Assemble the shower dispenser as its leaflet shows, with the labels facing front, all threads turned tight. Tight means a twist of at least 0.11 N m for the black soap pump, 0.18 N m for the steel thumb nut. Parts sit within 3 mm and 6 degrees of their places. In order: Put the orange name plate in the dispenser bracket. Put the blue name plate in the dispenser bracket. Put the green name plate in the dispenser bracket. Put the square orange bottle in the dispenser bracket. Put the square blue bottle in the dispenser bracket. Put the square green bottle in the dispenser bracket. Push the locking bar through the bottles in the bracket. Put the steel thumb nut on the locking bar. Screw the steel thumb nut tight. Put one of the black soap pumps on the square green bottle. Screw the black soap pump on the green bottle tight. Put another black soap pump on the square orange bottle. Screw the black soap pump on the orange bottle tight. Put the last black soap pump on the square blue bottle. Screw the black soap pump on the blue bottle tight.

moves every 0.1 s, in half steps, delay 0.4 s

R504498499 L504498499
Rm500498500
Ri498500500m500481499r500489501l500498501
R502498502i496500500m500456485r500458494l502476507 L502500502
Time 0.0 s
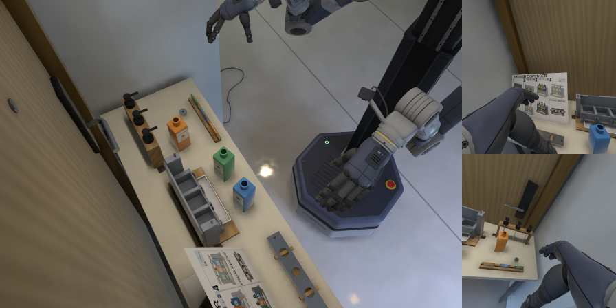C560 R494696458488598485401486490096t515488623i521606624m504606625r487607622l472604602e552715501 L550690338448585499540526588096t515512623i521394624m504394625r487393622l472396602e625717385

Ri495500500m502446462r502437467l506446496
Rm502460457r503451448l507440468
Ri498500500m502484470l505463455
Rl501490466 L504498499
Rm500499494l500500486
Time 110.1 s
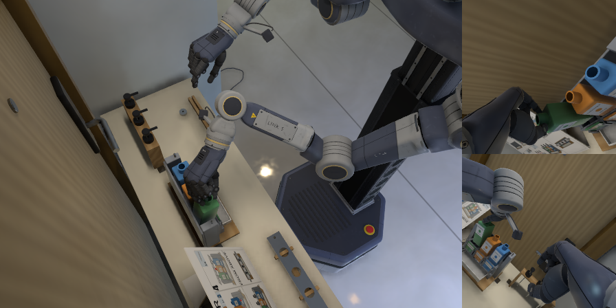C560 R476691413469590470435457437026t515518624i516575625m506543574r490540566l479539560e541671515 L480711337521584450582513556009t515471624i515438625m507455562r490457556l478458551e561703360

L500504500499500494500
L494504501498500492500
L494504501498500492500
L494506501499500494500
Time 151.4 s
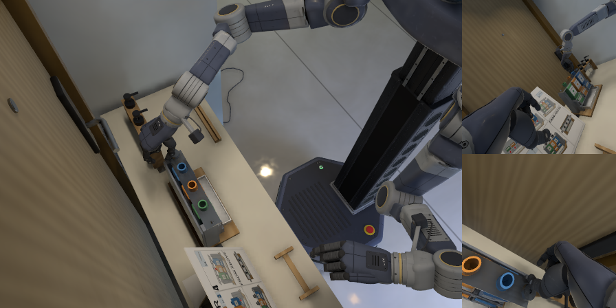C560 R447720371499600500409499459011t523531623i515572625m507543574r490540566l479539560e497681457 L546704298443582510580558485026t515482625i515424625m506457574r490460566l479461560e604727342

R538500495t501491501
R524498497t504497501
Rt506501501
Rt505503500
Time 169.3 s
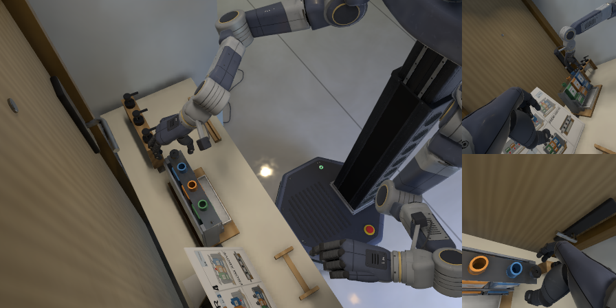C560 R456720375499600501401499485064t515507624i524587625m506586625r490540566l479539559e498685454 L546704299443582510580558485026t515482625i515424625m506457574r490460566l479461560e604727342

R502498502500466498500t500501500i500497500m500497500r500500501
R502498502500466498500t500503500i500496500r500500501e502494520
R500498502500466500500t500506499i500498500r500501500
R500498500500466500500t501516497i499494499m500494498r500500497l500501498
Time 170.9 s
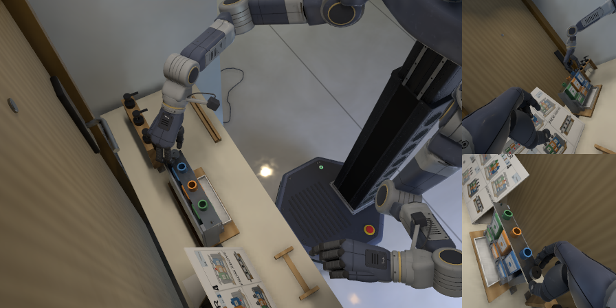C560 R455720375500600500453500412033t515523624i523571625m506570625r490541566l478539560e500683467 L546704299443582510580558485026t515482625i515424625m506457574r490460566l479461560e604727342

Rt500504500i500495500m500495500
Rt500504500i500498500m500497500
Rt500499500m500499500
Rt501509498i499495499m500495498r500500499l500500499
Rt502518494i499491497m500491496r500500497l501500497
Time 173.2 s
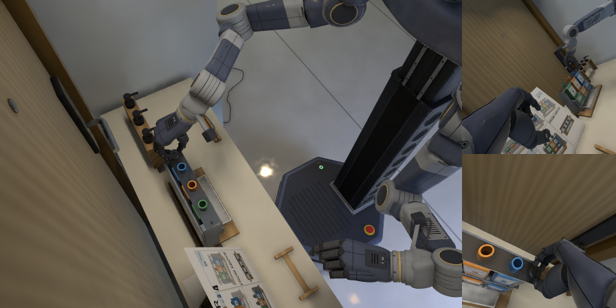C560 R456720375499600500404499471016t509532623i525563625m506562625r490542556l478542551e499684460 L545704299443582510580558485026t515482625i515424625m506457574r490460566l479461560e604727342

R501498504500532500500
hold
hold
hold
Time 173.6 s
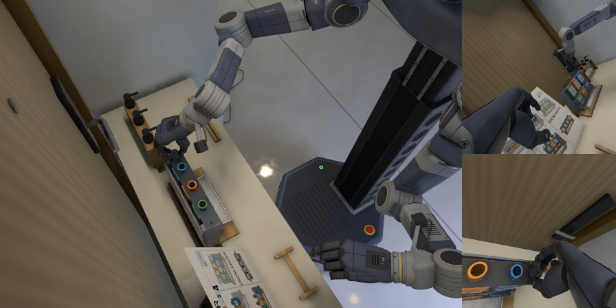C560 R456720374500600500400500500017t513532624i525563625m506564625r490543556l478542551e497684453 L546704299443582510580558485026t515482625i515424625m506457574r490460566l479461560e604727342

Rt511523491
hold
hold
R502500500
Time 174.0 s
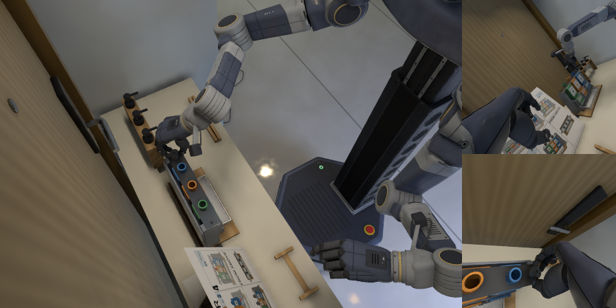C560 R456720375500600500400500510017t514531624i525564625m506563625r490543556l478542551e497684449 L546704299443582510580558485026t515482625i515424625m506457574r490460566l479461560e604727342

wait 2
Rt509520493m500489496r500501500
Rt508516496i498496500m500487493
Rt505496502i496513503m499482482r500500502l500500501
Rt501475503i494530502m498478464l501499502
Rt499465500i493536498m499482455r500499505l501498505
Rt498466497i495525496m500487460r500498507l501498507
R506496499t499479496i498513496m501501484r500499504
Ri498507497r500500502l500500504
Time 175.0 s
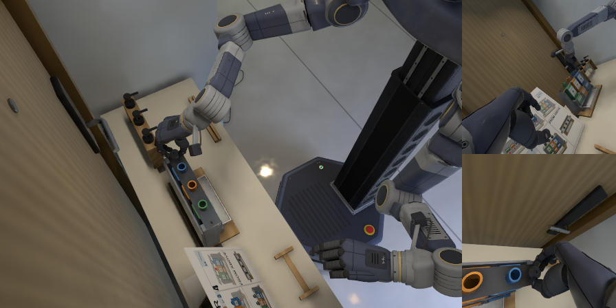C560 R455720375500600500400500510019t515529625i523566627m506561623r490543556l478542551e497684449 L545704299443582510580558485026t515482625i515424625m506457574r490460566l479461560e604727342

Rr500500502
Ri499503499l500500501
Rt500505501i500496500r500499502
Rt500511501i500488500
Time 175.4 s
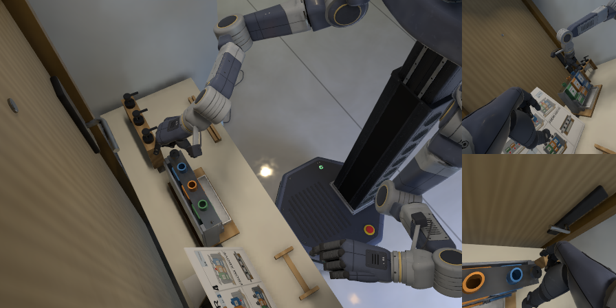C560 R456720375500600500400500510063t515494625i516600626m506544577r490541563l479539557e497684449 L546704299443582510580558485026t515482625i515424625m506457574r490460566l479461560e604727342

Rt500514501i500487501
Rt500512500i500488500
Rt500511500i500488500
Rt500512500i500489500
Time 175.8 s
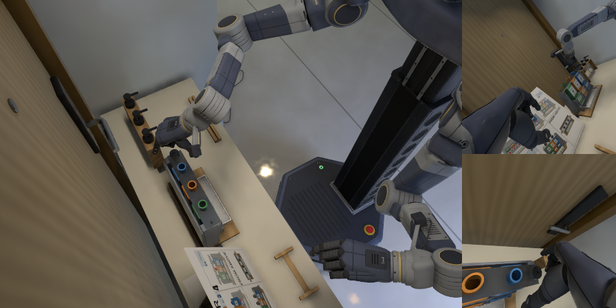C560 R456720375500600500400500510068t515490624i515602625m506544575r490541565l479539560e497684448 L545704299443582510580558485026t515482625i515424625m506457574r490460566l479461560e604727342

Rt500512500i500488500
Rt500511500i500495500m500500499
Rt500504500
Rt500504500i500492499m500500499l500500499
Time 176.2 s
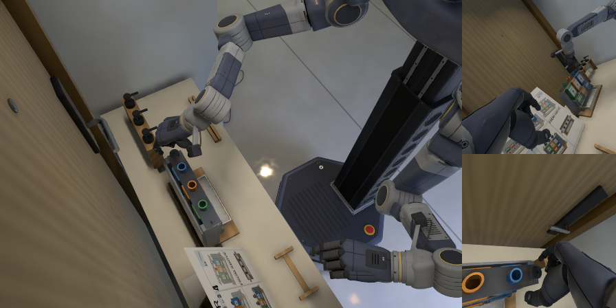C560 R456720375500600500400500510043t515506624i515584626m506544575r490540566l479539560e497684449 L546704299443582510580558485026t515482625i515424625m506457574r490460566l479461560e604727342

Rt500501500i500497500l501500500
Rt500506499i500494499
Rt500502500i500502500m500500501l500500501
hold
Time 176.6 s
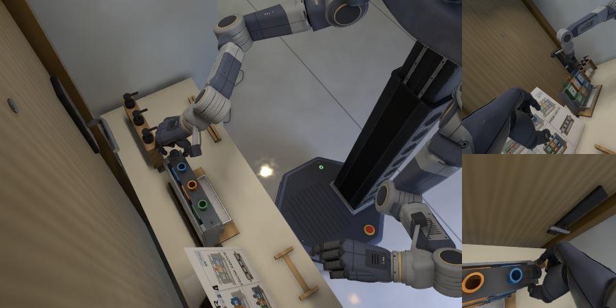C560 R456720375500600500400500510026t515519625i515575626m506544574r490540566l479539560e497684449 L546704299443582510580558485026t515482625i515424625m506457574r490460566l479461560e604727342

hold
hold
R500496502502494500500
R500496502502462500500l500500499e499492535
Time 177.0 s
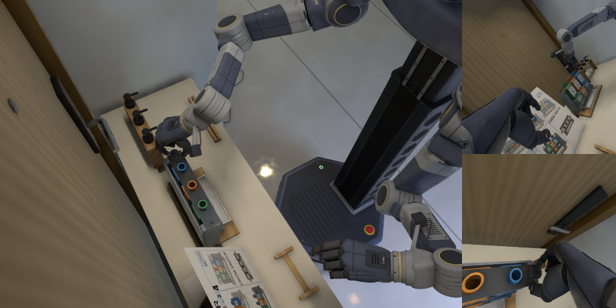C560 R456720375500600500400500510019t515522624i515570625m506543574r490540566l479539560e497684449 L546704299443582510580558485026t515482625i515424625m506457574r490460566l479461560e604727342

R502498502500428500500
R503498504500410500500e511500575
R503498504498414500500
R500498502498446500500
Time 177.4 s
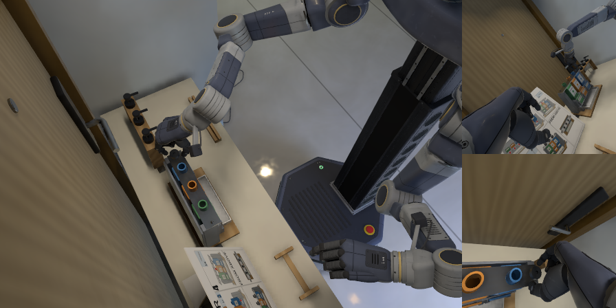C560 R455720374500600501400500504021t515522625i515572625m506543574r490540566l479539560e497684449 L546704299443582510580558485026t515482625i515424625m506457574r490460566l479461560e604727342

R500498500498480500500
R502498500
hold
hold
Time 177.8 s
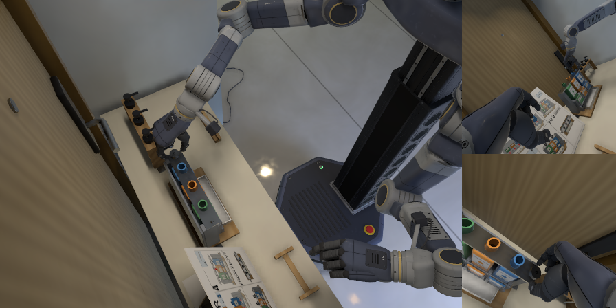C560 R455720375499600501415500448021t515522625i515572625m506543574r490540566l478539559e499683462 L546704299443582510580558485026t515482625i515424625m506457574r490460566l479461560e604727342

hold
R503500504
hold
hold
hold
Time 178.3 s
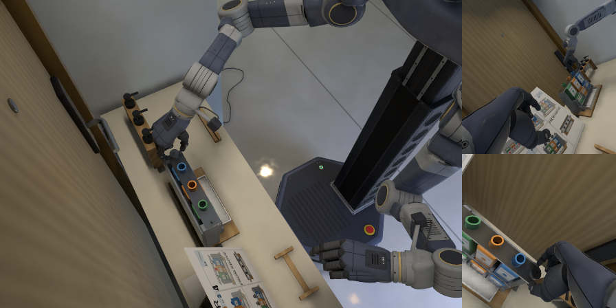C560 R455720375499600500417500444021t515522625i515572625m506543574r490540566l478539559e499683464 L545704299443582510580558485026t515482625i515424625m506457574r490460566l479461560e604727342

R500498500
R499498494
R498498490500498500500
R498500490
R498500490
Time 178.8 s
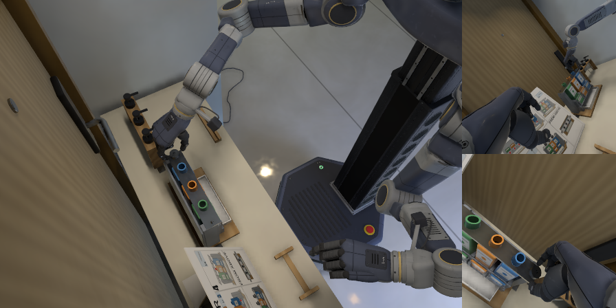C560 R456720375499600500417500444021t515522625i515572625m506543574r490540566l478539559e500684464 L546704299443582510580558485026t515482625i515424625m506457574r490460566l479461560e604727342

R498498490
R498498490
R498498490
R496500489e494490489
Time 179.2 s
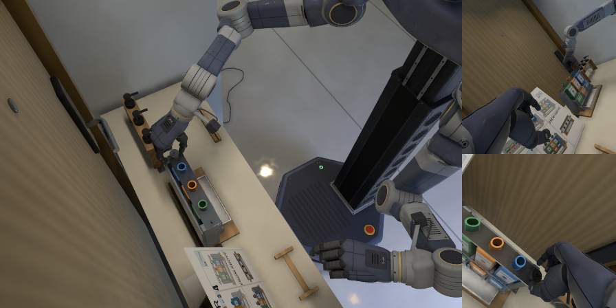C560 R455720373499600500417500444021t515522625i515572625m506543574r490540566l478539559e499683463 L545704299443582510580558485026t515482625i515424625m506457574r490460566l479461560e604727342

R496500489t501504499
R494498491t501506499
R494498489t501508499
R492498489t502511499
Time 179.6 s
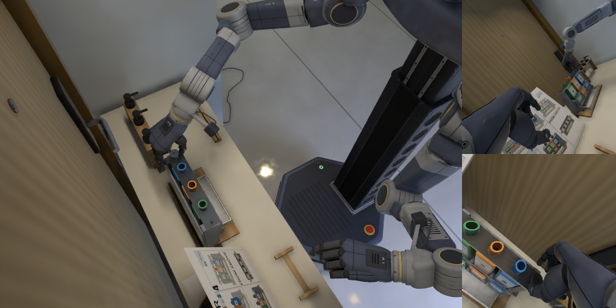C560 R454720371499600501417500444024t514518625i515572625m506543574r490540566l478539559e498683461 L546704299443582510580558485026t515482625i515424625m506457574r490460566l479461560e604727342

R488498492t502514499
R485498499t499512498
R486498503
R489500504t496505499
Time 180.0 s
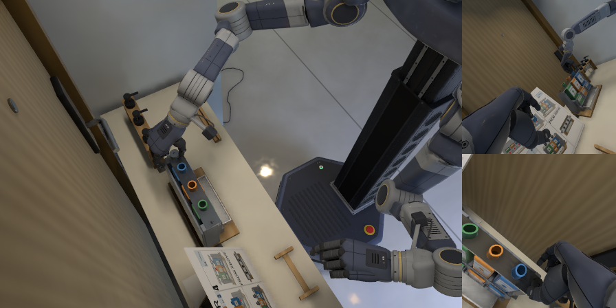C560 R453720369500600501417500444029t515514625i515572625m506543574r490540566l478539559e497681459 L546704299443582510580558485026t515482625i515424625m506457574r490460566l479461560e604727342

R489500506t495501500
R490500510t494499500
R488500513t493497500
R487500515t493496500
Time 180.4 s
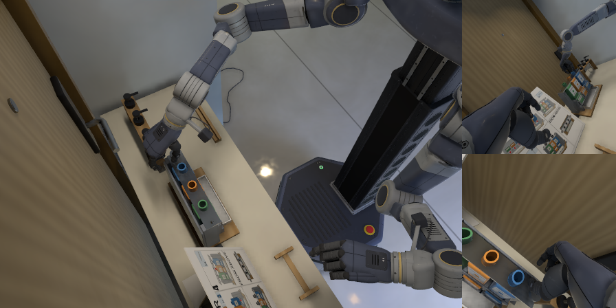C560 R450720367499600500417500444015t519527623i515572625m506543574r490540566l478539559e497681457 L546704299443582510580558485026t515482625i515424625m506457574r490460566l479461560e604727342

R493500514t495493501
R497500517t495492501
R500502518t495491502
R502502518t496489502
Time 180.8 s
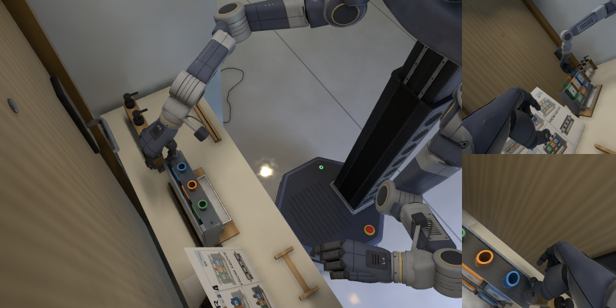C560 R448720368499600500417499444014t516529623i515572625m506543574r490540566l478539559e497681457 L546704299443582510580558485026t515482625i515424625m506457574r490460566l479461560e604727342

R502502518t496487502
R507500515t499487501
R513500514t500487501
R513500512t502492501
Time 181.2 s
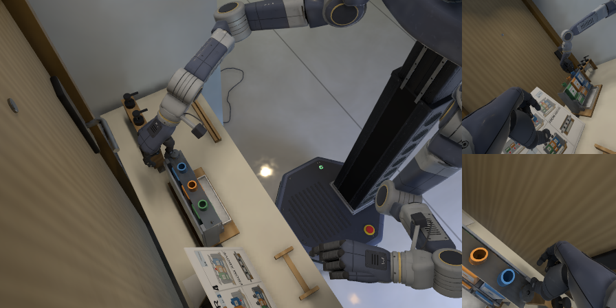C560 R446720370499600500417499444015t513528623i515572625m506543574r490540566l478539559e497681458 L545704299443582510580558485026t515482625i515424625m506457574r490460566l479461560e604727342

R512500510t503492501
R513500506t504496500
R513500504t503504500
R511500504t503506499
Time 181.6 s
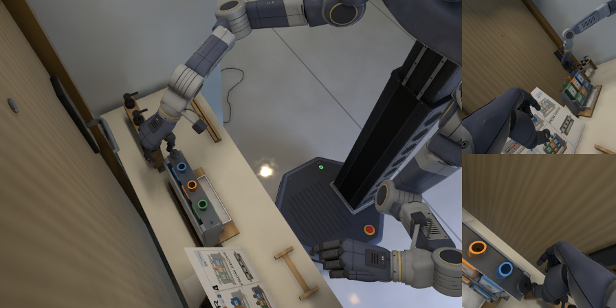C560 R447720373499600500417499444023t510520624i515572625m506543574r490540566l478539559e498681461 L545704299443582510580558485026t515482625i515424625m506457574r490460566l479461560e604727342

R513498504t503507500
R515498501t504506499
R514498497t504505500
R513498493t504504500e497496496
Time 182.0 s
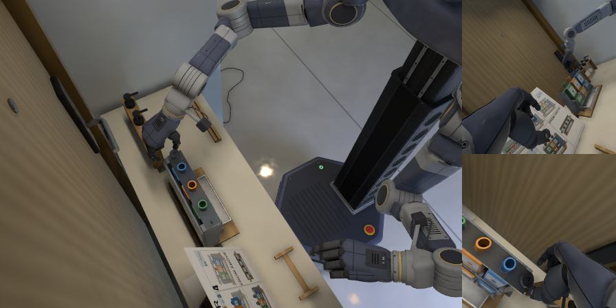C560 R449720375499600500417500444027t513516625i515572625m506543574r490540566l478539559e499682462 L546704299443582510580558485026t515482625i515424625m506457574r490460566l479461560e604727342

R513498491t504504500e495492495
R512498489
R510498488
R506498487t504505499
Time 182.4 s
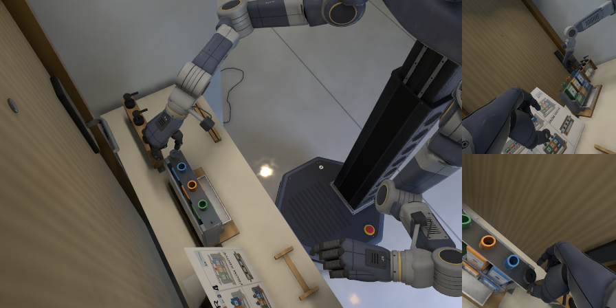C560 R452720375499600500417500444023t514520624i515572625m506543574r490540566l478539559e499683463 L545704299443582510580558485026t515482625i515424625m506457574r490460566l479461560e604727342

R505498485
R503498483t504507499
R499498486
R496498489
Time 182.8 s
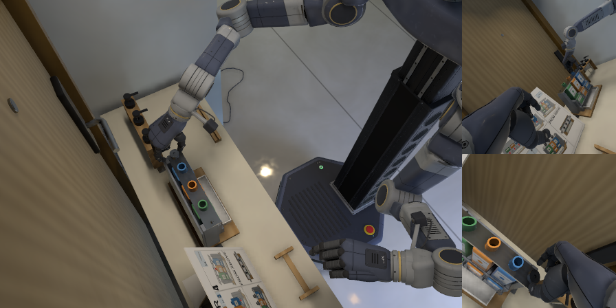C560 R453720373499600501417500444024t514519625i515572625m506543574r490540566l478539559e498682463 L545704299443582510580558485026t515482625i515424625m506457574r490460566l479461560e604727342

R492498491t499506499
R493498493t498504500
R493496493t497504500
R489496496t496504500
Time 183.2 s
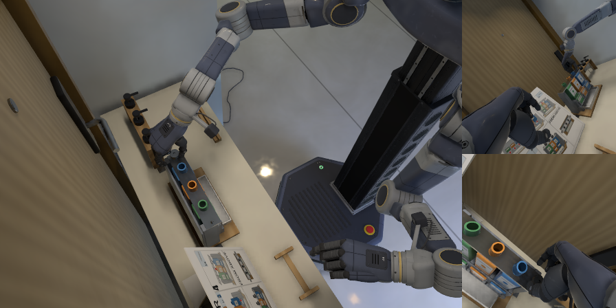C560 R454720370500600501418500443021t519522624i515572625m506543574r490540566l478539559e498682460 L546704299443582510580558485026t515482625i515424625m506457574r490460566l479461560e604727342

R488498500t495503499
R488500502t494501499
R488500502
R487500507t493499500
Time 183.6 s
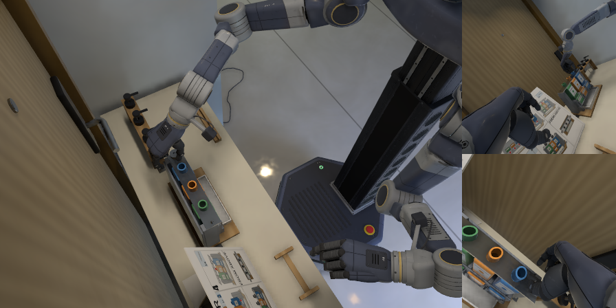C560 R453720368499600500417500444020t519523625i515572625m506543574r490540566l478539559e497682458 L546704299443582510580558485026t515482625i515424625m506457574r490460566l479461560e604727342

R486500511t492499500
R487500515t491498500
R485500517
R484500522t488499499
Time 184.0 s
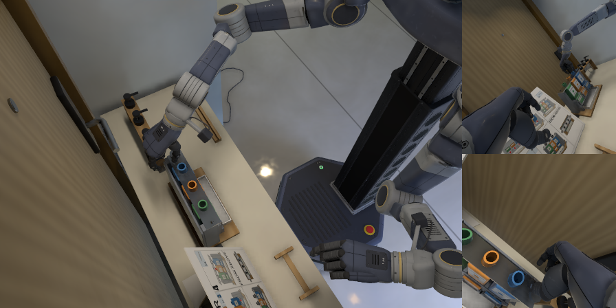C560 R450720367500600500417500444018t519525624i515572625m506543574r490540566l478539559e497681457 L546704299443582510580558485026t515482625i515424625m506457574r490460566l479461560e604727342

R501500504500500500500t486499499
Rt484499499
Rt485499499
hold
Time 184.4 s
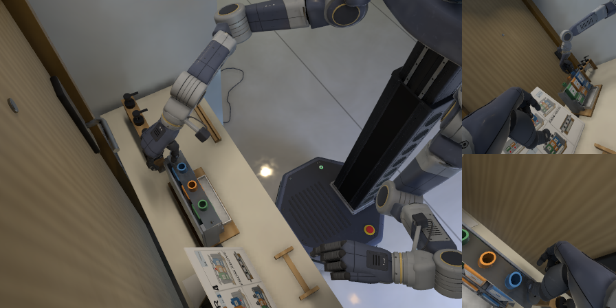C560 R449720367500600500417500444021t521522624i515572625m506543574r490540566l478539559e497681457 L546704298443582510580558485026t515482625i515424625m506457574r490460566l479461560e604727342

hold
Rt488498499
Rt488498499
R495498507
R496496501t487497499
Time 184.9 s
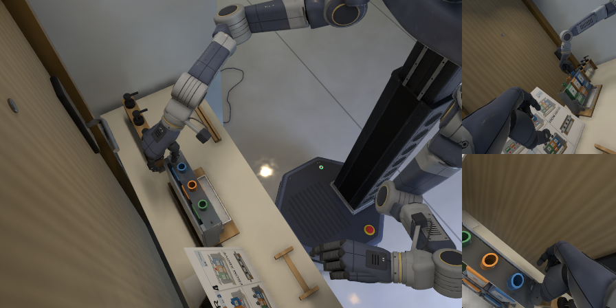C560 R450720366500600499417500444020t516523624i515572625m506543574r490540566l478539559e497681456 L546704299443582510580558485026t515482625i515424625m506457574r490460566l479461560e604727342

R496486503
R498474513
R518478547t492498499
R537492574t501498500e518510568
R530500557t509501501
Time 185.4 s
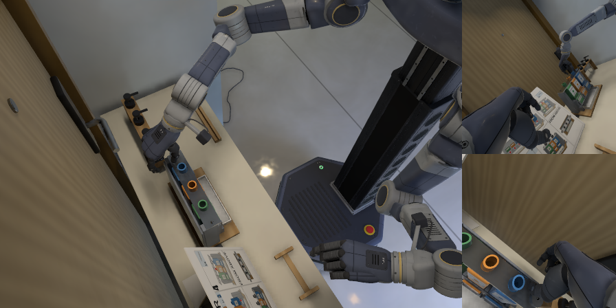C560 R450720365500600499417500444021t513521624i515572625m506543574r490540566l478539559e497681455 L546704299443582510580558485026t515482625i515424625m506457574r490460566l479461560e604727342

Rt510501501
R502500500502500500500
Rt503501500
hold
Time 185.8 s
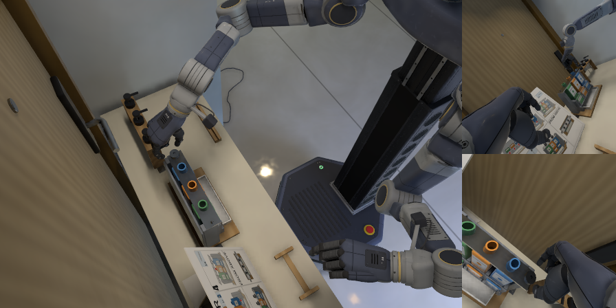C560 R454716376499600500417499444023t506520624i515572625m506543574r490540566l478539559e498682463 L545704299443582510580558485026t515482625i515424625m506457574r490460566l479461560e604727342

Rt501497501i500505501m500500504
Rt500487502i502515502m499502519
Rt500477501i504525501m499522542
Rt501475499i505523499m499555544
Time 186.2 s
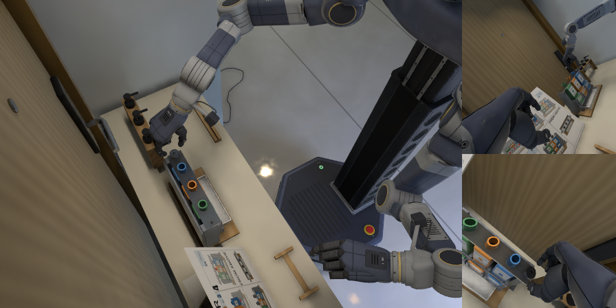C560 R454717376500600500417500444022t514521624i515572625m506543574r490540566l478539559e499682465 L545704299443582510580558485026t515482625i515424625m506457574r490460566l479461560e604727342

Rt501480497i506516497m501553528
Ri504508498m501535507
Rm501517500
Ri501503499m501509499
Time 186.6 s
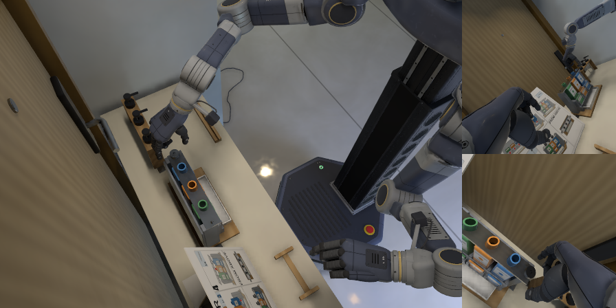C560 R455717376500600500417500444056t515503626i518594627m505554609r490540566l478539559e499682465 L546704299443582510580558485026t515482625i515424625m506457574r490460566l479461560e604727342

hold
R502500502500498502500t500509501i500495501m500495499
R502502502500492502500t500516501i500489501m500488500
R504502499500488500500t500515500i500487500m500487500
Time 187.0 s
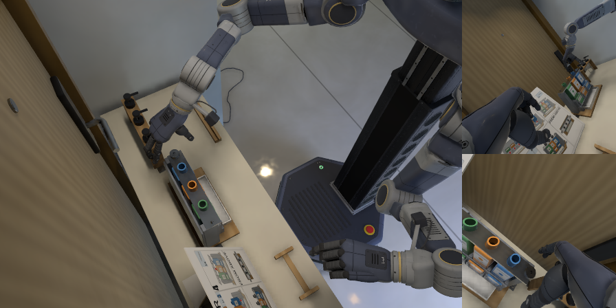C560 R454717376500600500417500444096t515488623i523605625m506604626r490540566l478539559e499682465 L546704299443582510580558485026t515482625i515424625m506457574r490460566l479461560e604727342

R504502499500486500500t499512500i500489500m500487500
R502502500500486500500t499514500i500489500m500488500
R502502500500486500500t500514500i500488500m500488500
R504502499500486500500t500512500i500489500m500488500
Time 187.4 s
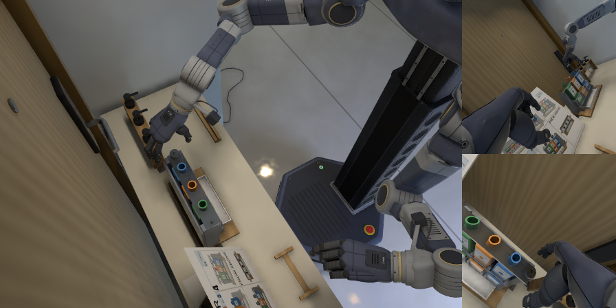C560 R455717376499600501419499442087t516497624i523599626m506600625r490540566l478539559e499682466 L546704299443582510580558485026t515482625i515424625m506457574r490460566l479461560e604727342

R504502501500486500500t500508500i500488500m500488500
R502502502498486500500t500501500i500499500m500499500
R502504500498486500500t501510498i500495499m500496499r500500498l501500499
R504504499500486500500t500499500i500499500m500499500r500500501l501500500
